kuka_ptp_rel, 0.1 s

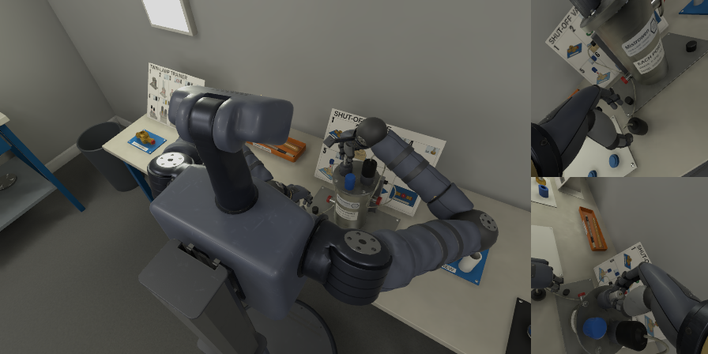R joints 64 36 -60 118 57 -81 33, 490 -52 309, 0 0 -100, 77 64 0, 11, tips 15 33 125, 23 58 125, 7 59 125, -10 43 56, -22 42 51. L joints 73 29 -120 129 16 -81 108, 368 58 110, 0 0 -100, -98 19 0, 60, tips 15 -9 124, 24 -84 125, 6 -84 126, -10 -41 66, -21 -39 59. Torso joints 766. Base. Camera -184 -274 1034, 51 43 -75, 53 -84 -12

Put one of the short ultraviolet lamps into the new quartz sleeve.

R: PTP_REL {A1 -0.13, A2 0.01, A3 -0.07, A4 -0.11, A5 -0.10, A6 0.16, A7 -0.08}
R: GRIP(0.0)
L: PTP_REL {A1 0.02, A2 -0.02, A3 0.03, A4 -0.11, A5 0.09, A6 0.10, A7 -0.05}
L: GRIP(60.2)
